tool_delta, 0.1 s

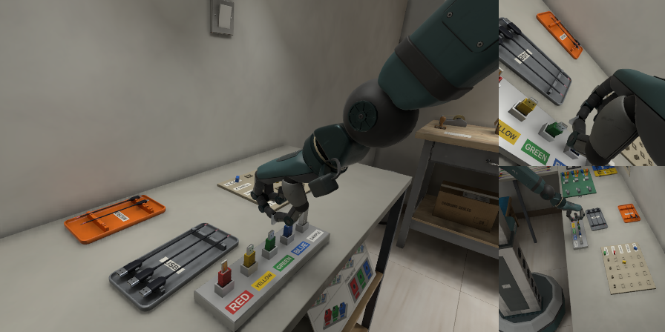R 53 241 406, 0 99 14, -72 -10 68, 0, tips 18 36 106, 19 52 108, 7 44 64. Base. Camera 328, 2 35 94, 100 -5 0

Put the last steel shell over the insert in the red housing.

R500500500500500500501t501503499i500497498m500500501 B547500498
